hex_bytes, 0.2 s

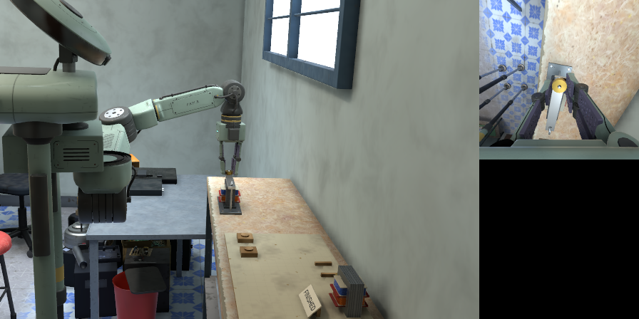R -14 424 1665, 0 100 -1, 96 0 27, 25. Base. Camera 531, 1 23 97, 100 -5 0

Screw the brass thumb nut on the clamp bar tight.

8008008008047FED73CFA800800800
